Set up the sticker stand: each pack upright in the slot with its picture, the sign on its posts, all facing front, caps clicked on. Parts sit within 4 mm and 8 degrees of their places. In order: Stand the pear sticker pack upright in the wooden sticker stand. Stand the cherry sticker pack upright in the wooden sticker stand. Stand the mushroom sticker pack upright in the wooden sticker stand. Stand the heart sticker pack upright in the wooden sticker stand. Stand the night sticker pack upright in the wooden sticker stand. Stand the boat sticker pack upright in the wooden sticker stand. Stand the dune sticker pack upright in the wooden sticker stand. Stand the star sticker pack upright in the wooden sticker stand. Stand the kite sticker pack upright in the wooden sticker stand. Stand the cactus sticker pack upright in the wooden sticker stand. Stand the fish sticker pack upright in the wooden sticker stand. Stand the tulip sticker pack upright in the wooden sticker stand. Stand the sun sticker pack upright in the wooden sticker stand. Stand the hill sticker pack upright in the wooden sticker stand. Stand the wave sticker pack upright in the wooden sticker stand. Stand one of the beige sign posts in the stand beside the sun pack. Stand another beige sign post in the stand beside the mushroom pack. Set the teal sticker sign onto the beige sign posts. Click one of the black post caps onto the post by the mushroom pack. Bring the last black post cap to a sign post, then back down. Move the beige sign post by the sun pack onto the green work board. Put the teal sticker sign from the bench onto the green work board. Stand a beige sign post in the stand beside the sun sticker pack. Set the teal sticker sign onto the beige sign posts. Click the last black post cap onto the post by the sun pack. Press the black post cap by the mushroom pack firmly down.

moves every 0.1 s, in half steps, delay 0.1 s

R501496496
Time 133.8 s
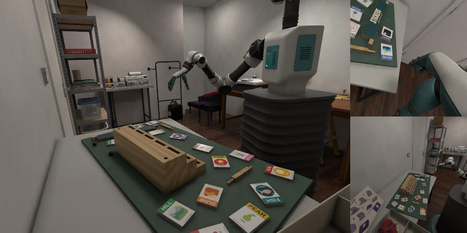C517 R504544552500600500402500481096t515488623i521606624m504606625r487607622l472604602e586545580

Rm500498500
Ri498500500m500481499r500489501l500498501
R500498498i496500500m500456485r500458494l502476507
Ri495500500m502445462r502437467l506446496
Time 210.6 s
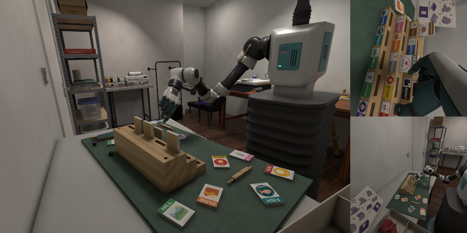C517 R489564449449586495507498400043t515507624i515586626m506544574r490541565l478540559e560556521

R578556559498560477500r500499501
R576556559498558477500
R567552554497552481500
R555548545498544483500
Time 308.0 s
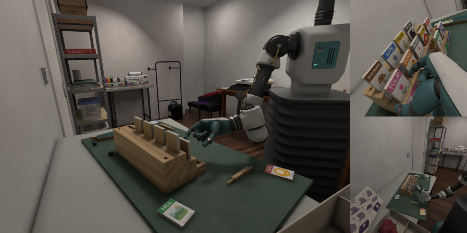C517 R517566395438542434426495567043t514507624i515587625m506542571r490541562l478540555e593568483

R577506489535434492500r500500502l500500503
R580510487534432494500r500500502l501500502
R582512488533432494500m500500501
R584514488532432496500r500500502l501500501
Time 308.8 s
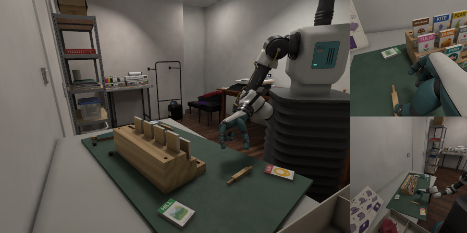C517 R550572391505576435403489480043t514507624i515586625m506543574r490540566l478539559e591564502

R587518489525426500500
R583518490523428500500
R574522492518436501500
R562524493514448502500
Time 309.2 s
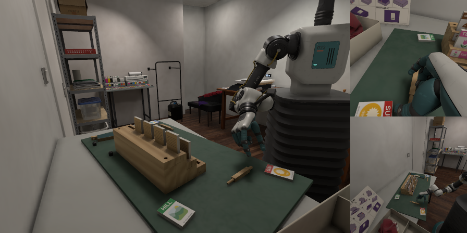C517 R569577391533585459426496433043t514507624i515586625m506543574r490540566l478539559e587562503

R543528494508464500500
R526528496504478499500
R511524499502490499500
R504516501
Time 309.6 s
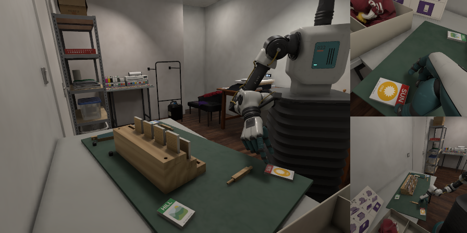C517 R575582390539586468439498421043t514507624i515586625m506543574r490540566l478539559e588563501

hold
hold
hold
hold
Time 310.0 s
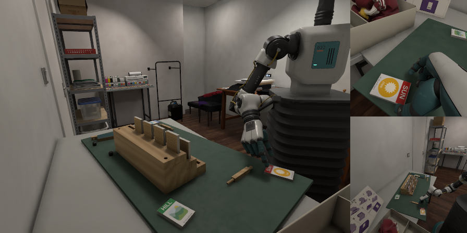C517 R575583391539586469440499420043t514507624i515586625m506543574r490540566l478539559e588563502

hold
R501500496
hold
hold
hold
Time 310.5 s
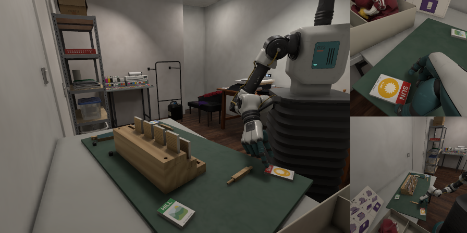C517 R575583390539586469440499420043t514507624i515586625m506543574r490540566l478539559e588564501

R502506499
R502516499
R502526499
R500530498
R500530498
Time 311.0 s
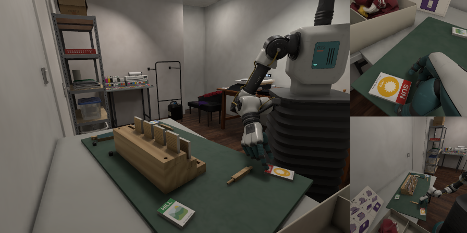C517 R575587390539586469440499420043t514507624i515586625m506543574r490540566l478539559e591565501

R502524499
R502516499
R502508499
hold
